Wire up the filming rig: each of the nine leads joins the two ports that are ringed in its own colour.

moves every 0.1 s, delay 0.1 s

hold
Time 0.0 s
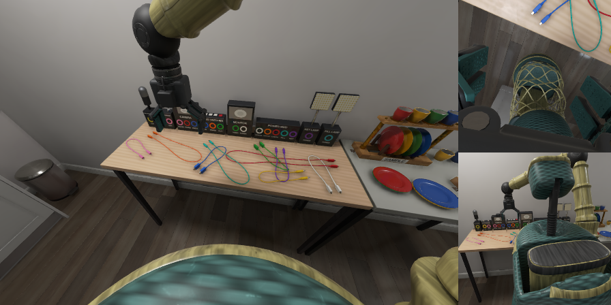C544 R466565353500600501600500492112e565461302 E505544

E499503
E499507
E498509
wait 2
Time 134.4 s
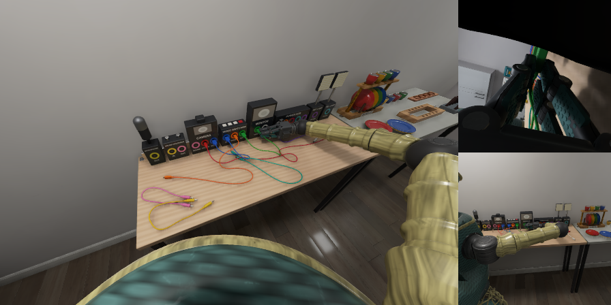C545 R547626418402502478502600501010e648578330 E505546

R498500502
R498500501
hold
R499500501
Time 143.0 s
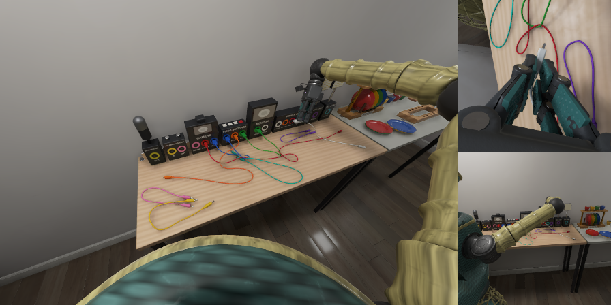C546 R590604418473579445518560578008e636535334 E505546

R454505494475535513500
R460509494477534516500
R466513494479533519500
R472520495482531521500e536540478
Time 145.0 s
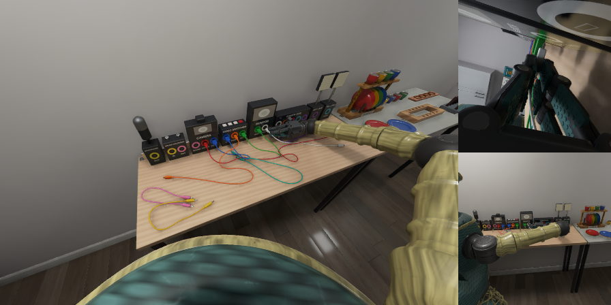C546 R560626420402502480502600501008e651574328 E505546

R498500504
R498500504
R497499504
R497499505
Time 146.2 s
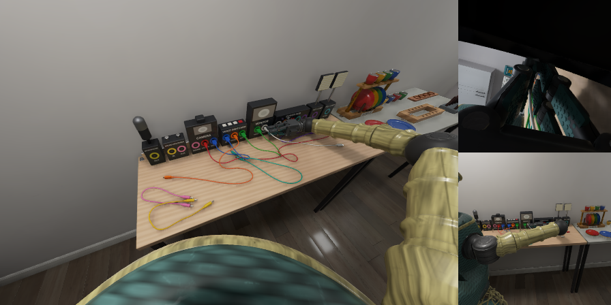C545 R558626423402502478502600501008e647574332 E505546

R497500504
R497499503
R498499502
hold
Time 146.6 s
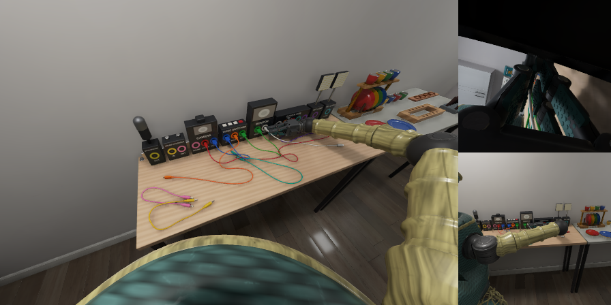C545 R558626423402502479502600501008e647574332 E505546

hold
R498500502
hold
R499500501500501500515
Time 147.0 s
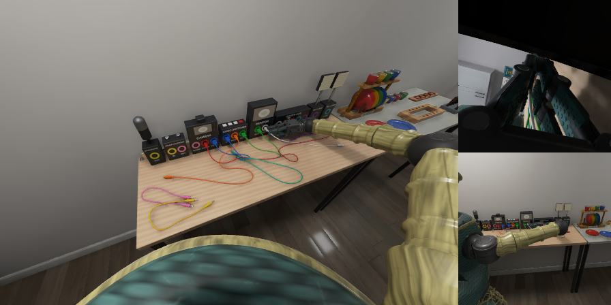C545 R559626423402502479502600501008e648574331 E505546

hold
R499499501
hold
hold
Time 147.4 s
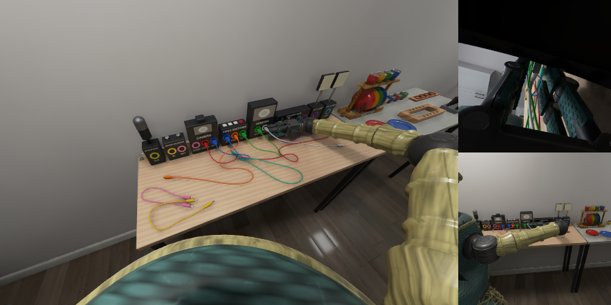C546 R559626423402502480502600501023e648574331 E505546

R500500500
R502500500
R504500499
R506499500
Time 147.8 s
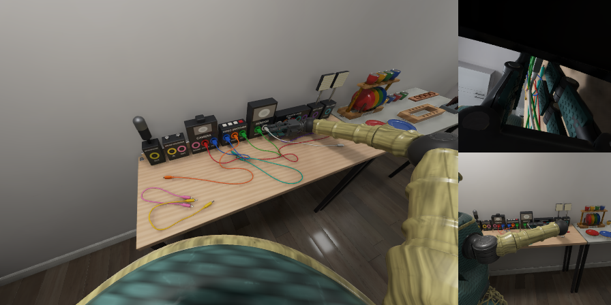C546 R559626423402502480502600501023e648574331 E505546

R510497500
R512493500500500500511
R513487500
R512481500500500499519
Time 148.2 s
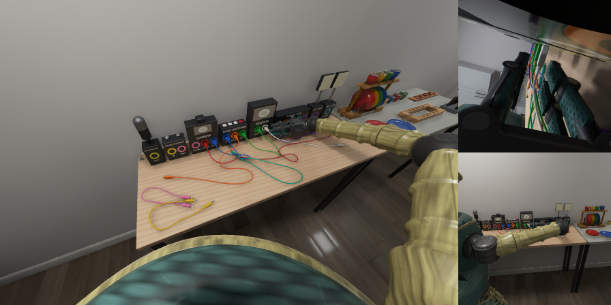C546 R564624423402502480502600501033e649573330 E505546

R510473499
R506467499501500498511
R503464499502500495500
R502464500502500493500e506476491
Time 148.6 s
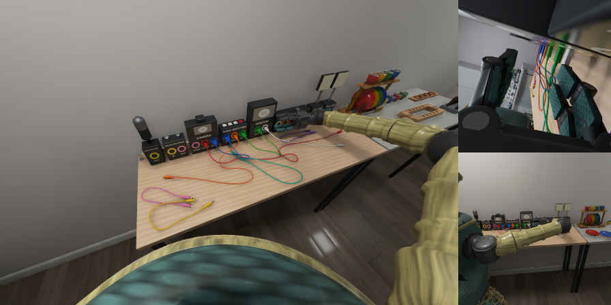C546 R568612423402505480505600502056e652567326 E505546

R502467500502501491500
R503474498503501489500
R507481497504501487500
R513488496505501486500
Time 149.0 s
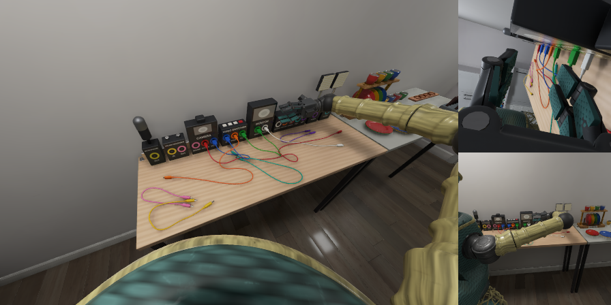C546 R569599423404520482519598506056e655556322 E505546

R520492495505501485500
R527496494504502484500
R534497492504502483500
R540497490505502484500
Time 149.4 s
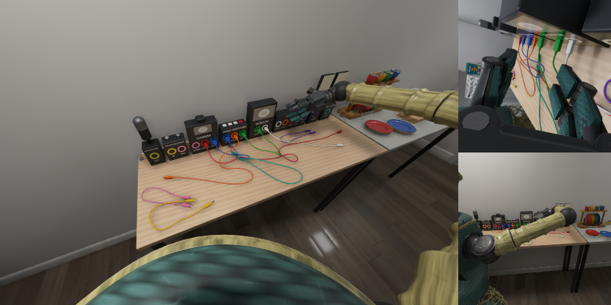C546 R580597421411543487541590512056e658544315 E505546

R545497489505503484500
R546498488504506483500e515484469
R547498488503510483500
R546498487502513483500
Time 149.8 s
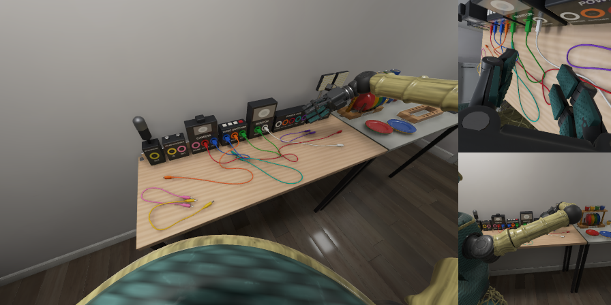C546 R600596416423564497563576513056e663536303 E505546

R546498487502517483500
R545498488501522482500
R545498488499526483500e509480459
R542498489497528483500e504477465
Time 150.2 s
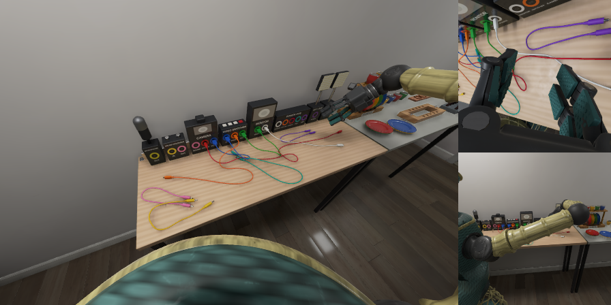C546 R621595410444581518581558493056e670528285 E505546

R540500490495530483500
R536500492494531483500
R530503493492531484500
R525506496491531484500
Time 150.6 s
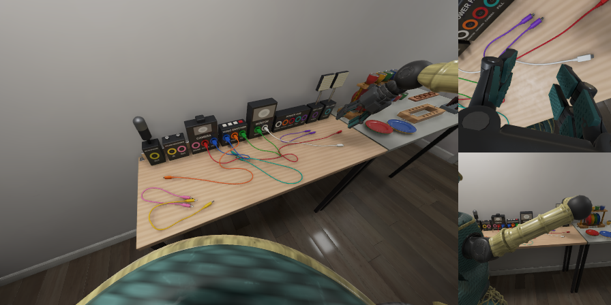C546 R638596406476592530580536452056e669516274 E505546

R517513499490531486500e457452528
R511521501489531488500e453460540
R505530502489530491500e451471549
R500536505490529493500e453483553
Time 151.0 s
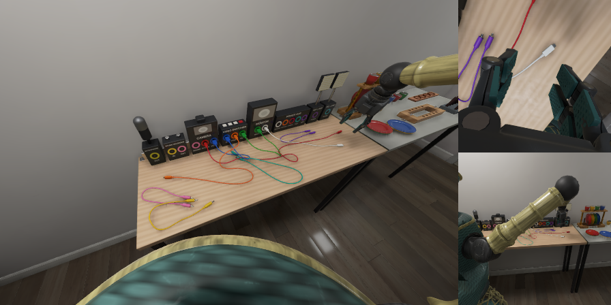C545 R646603406506598520553514417056e652496283 E505546

R497539505492527495500e462497551
R498539504494523496500e471505544
R499534503496519498500
R499527501498515499500
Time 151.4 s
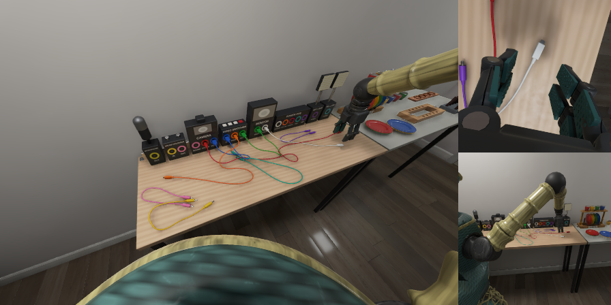C546 R646619407517598505519501402056e636493304 E505546

R498518501499510500500
R498511501500506500500
R499506500500503500500
R500502500
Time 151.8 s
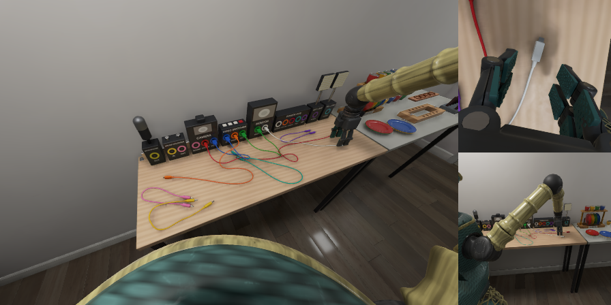C546 R645627408518598501504500400056e631496313 E505546

R500500500
hold
hold
R500499499502500501500
R501499499503500503500
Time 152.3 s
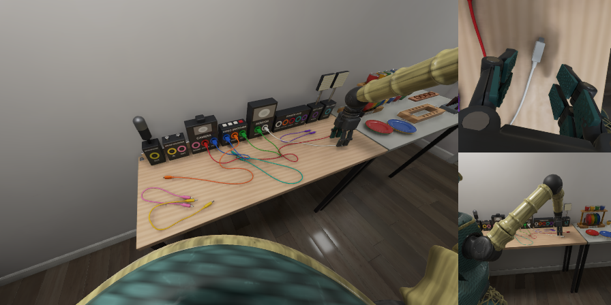C546 R646627408517598501504500400056e631497313 E505546

R503499498504499505500
R504500498505499506500e525508481
R504500498506499507500e527509479
R503500498506499507463e524508480
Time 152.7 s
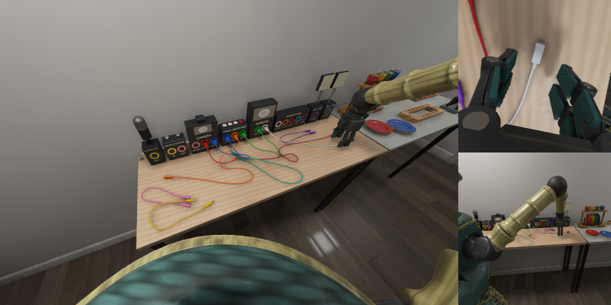C546 R647627407510599508505507400056e638498307 E505546

R502502499505499505500
R501505500503499503500
R501508500501500502500
R500511501
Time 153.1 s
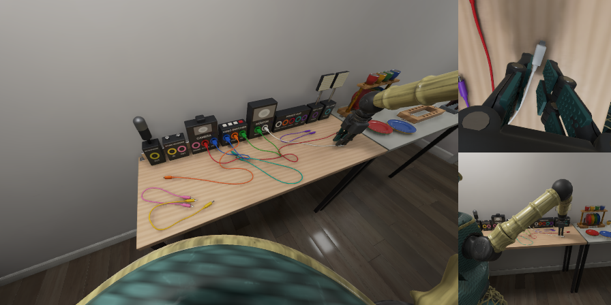C546 R648629407503599514506514401019e646502302 E505546

R500512502
R500511502
R500509501
R499506500
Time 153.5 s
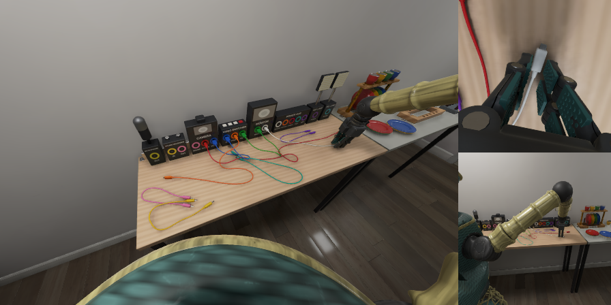C546 R648635408502599514505513401019e646505304 E505546

R499502500
R499500500
R499500500501500500481
hold
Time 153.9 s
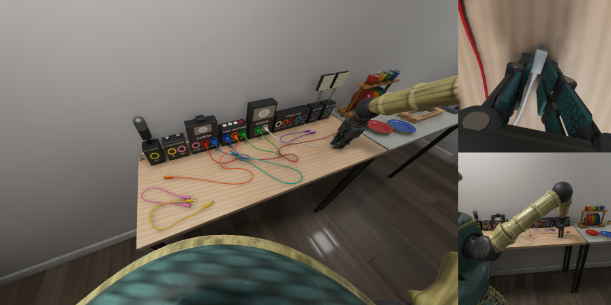C546 R648636408502599514505514401019e646505305 E505546

R500500500
hold
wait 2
R499498500
R499497500
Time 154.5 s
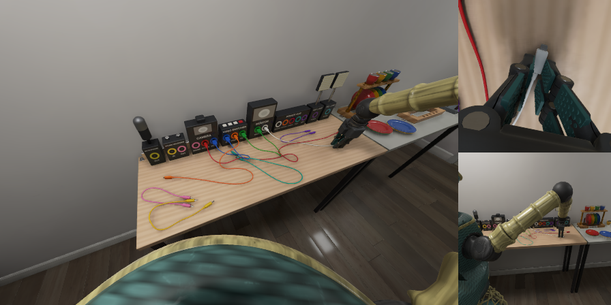C546 R648636408502599515505514401013e646505304 E505546

R499492500500499500500e502499496
R498486500e502497494
R495479500499497500500e500493492
R491472501499494500500e499490490
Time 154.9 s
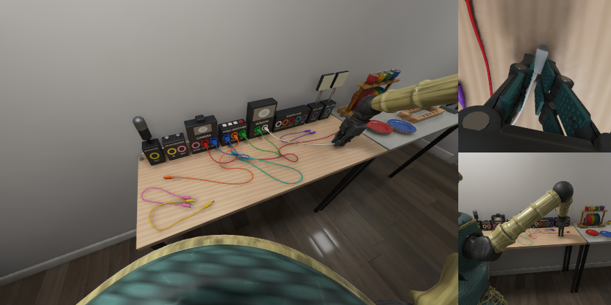C546 R648631408502599514506514401013e646504303 E505546

R485466502499490500500e499489489
R479462503499486499500e499489489
R471464504499480499500
R464469505498475500500
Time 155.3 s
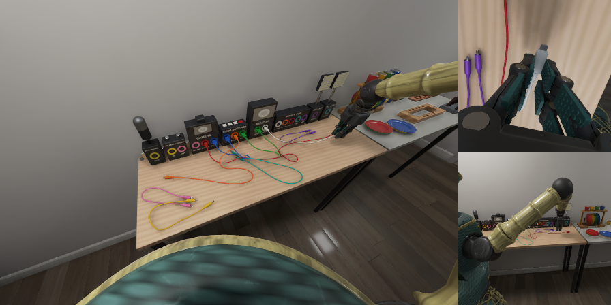C546 R640616409500599513525513404013e646500298 E505546

R457476507497471500500e497500504
R452482508498467499500e495503510
R450490509498466499500e493505515
R449495509498465499500e492507519
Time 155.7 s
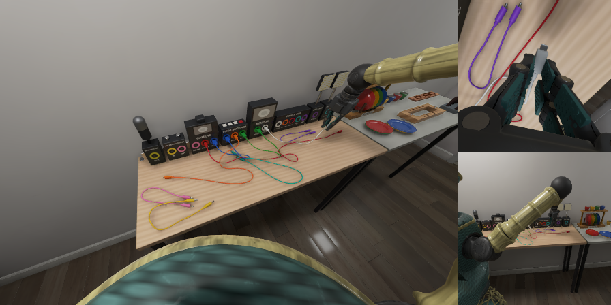C546 R621607412497600509565509425013e644498299 E505546

R449498510498464498500e489507522
R450501510499463498500
R452504510499464499500
R456507510499465499500
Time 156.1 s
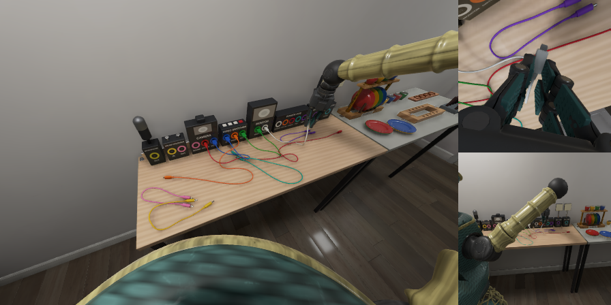C546 R599606417496600504595505470013e639501309 E505546

R462513510500468498500e488513524
R468517510501471498500e490515522
R475520509501475498500e491515520
R482521509500480499500
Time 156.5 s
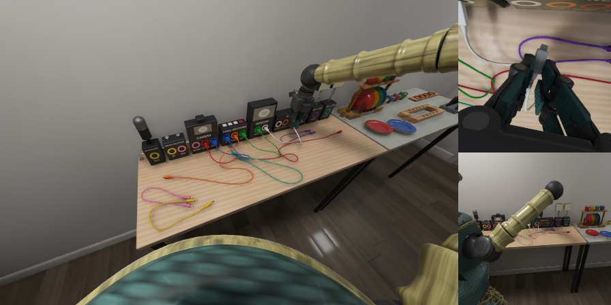C546 R584613421498600502598501517013e633506320 E505546

R487519509500486499500
R491516509501491499500
R494511509501494500500
R496507508501497500500
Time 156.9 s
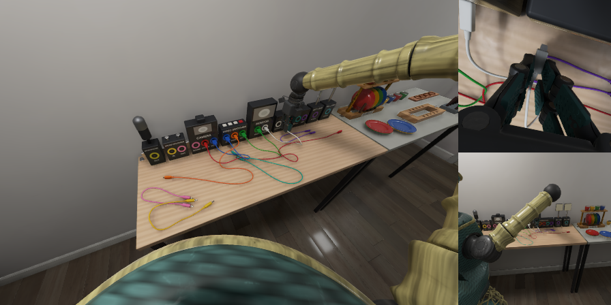C546 R578621425500600502593499536013e629511327 E505546

R498504505
R499501503
R499499502
hold
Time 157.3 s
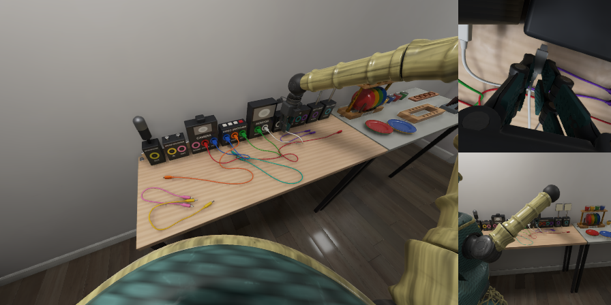C546 R578622427500600502593499538013e627513329 E505546

hold
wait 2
R500499500
R500499501
hold
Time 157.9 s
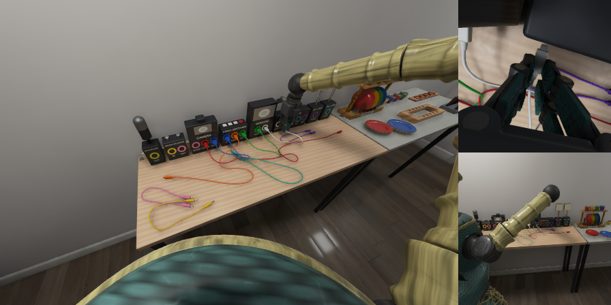C546 R578622428500600502593499538013e627513329 E505546

R499500502
R498500504
R498500505
R497500506
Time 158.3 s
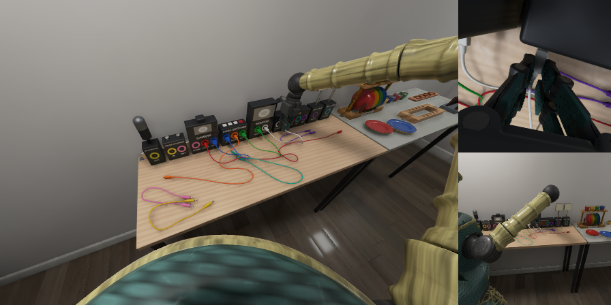C546 R577622429500600502593499538013e626513330 E505546

R497499506
R496500507
R496500508
R497500508
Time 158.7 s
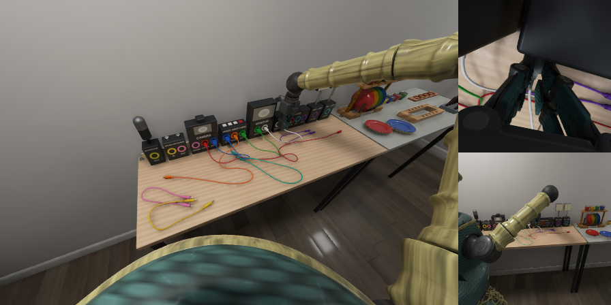C545 R576622431500600501593499538013e624514332 E505546

R498500506
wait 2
R498500505
R498500504
R499500503
R499500502
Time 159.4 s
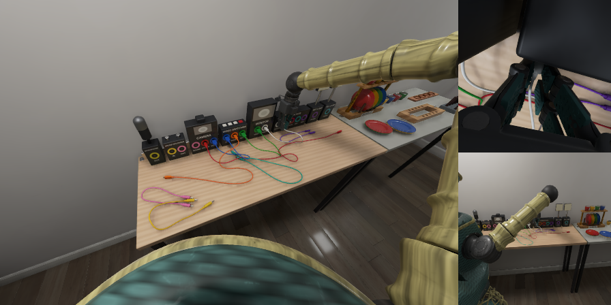C545 R576622431500600501593499538013e624514333 E505546

hold
hold
R498500502501500500515
R499500501
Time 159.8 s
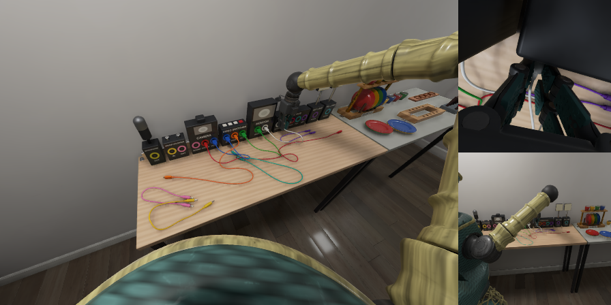C545 R577622431500600502593499538014e624514332 E505546

R500500500
hold
R501499499
hold
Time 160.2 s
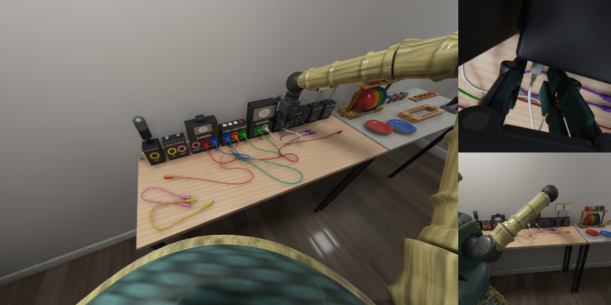C546 R577622431500600502593499538028e624514332 E505546

R500497499e504502499
R500495499
R500491498
R498486497
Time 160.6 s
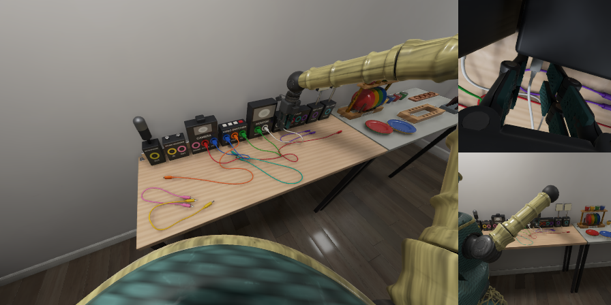C546 R577621431500600502593499538028e625514331 E505546

R496480496500500500509
R494475494
R489473491500499500519
R482473487e498486491
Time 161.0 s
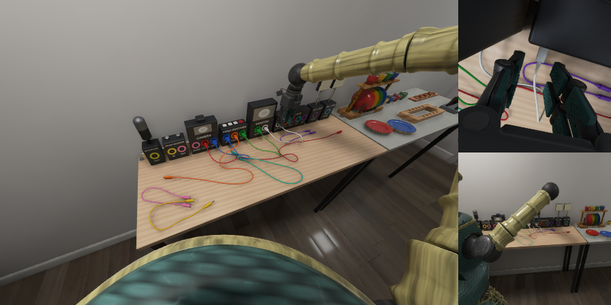C546 R575612429500600503593499538041e625510328 E505546

R473474483499499500509
R466478479499497500500
R459484476500494500500
R453490473500492500500e488487498
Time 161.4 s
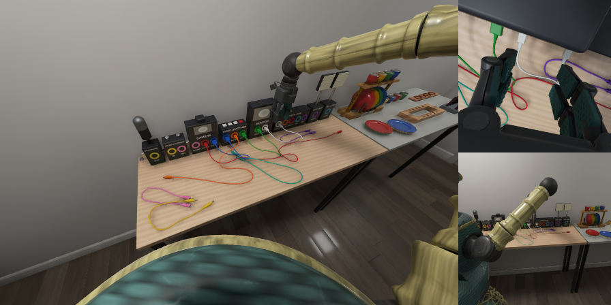C546 R562601421500600502591499541056e623502324 E505546

R449495471500490500500e487490501
R448498470500488501500e485490502
R447499469500485501500e484491503
R446500469501484501500e484494505
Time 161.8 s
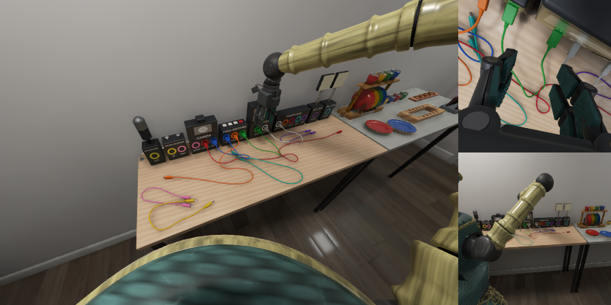C546 R540599408499600503583499556056e617496324 E505546

R446501470501483502500
R446501470501482503500
R446500470501482503500e482497508
R447500471502482503500e482500510
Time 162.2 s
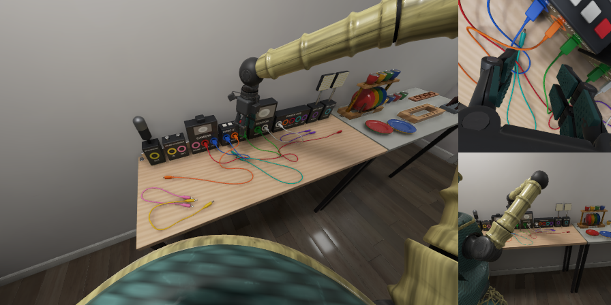C546 R516600394496600505565499576056e608493326 E505546

R446501471502482504500e479501511
R445501471501482504500e477501511
R445500472501483503500e475502513
R445499472501483503500e473504514
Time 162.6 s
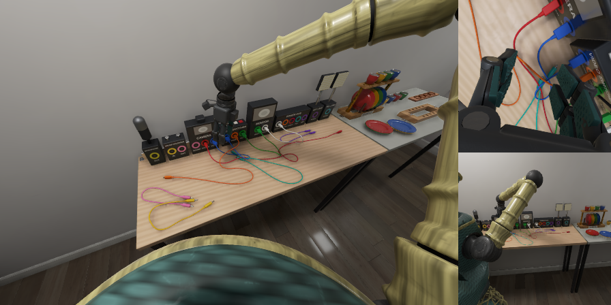C546 R493600381491599505543499590056e598492331 E505546

R445501472500482504500
R445503472500482504500
R446506473500484503500e465508515
R448510474500485502500e463511517
